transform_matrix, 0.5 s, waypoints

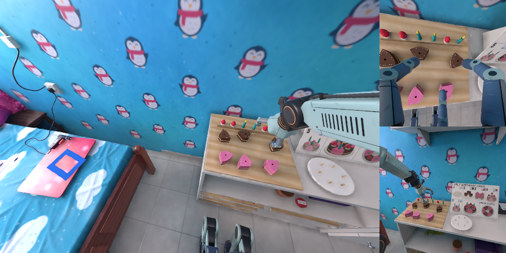R 461 -51 187, 48 -19 -86, -44 -90 -4, 92, tips 0 -59 147, 45 26 147, -45 26 147. Base. Camera 58 226 615, 63 14 -77, 21 -98 0
matrix: 0.763 -0.437 0.477 0.461 -0.396 -0.899 -0.190 -0.051 0.512 -0.044 -0.858 0.187; gripper: 0.092; thumb: 0.000 -0.059 0.147; index: 0.045 0.026 0.147; middle: -0.045 0.026 0.147
base: 0.000 0.000 0.000

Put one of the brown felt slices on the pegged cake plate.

matrix: 0.833 -0.425 0.354 0.529 -0.392 -0.905 -0.166 0.001 0.390 -0.001 -0.921 0.118; gripper: 0.057; thumb: 0.000 -0.041 0.146; index: 0.023 0.013 0.143; middle: -0.023 0.013 0.143
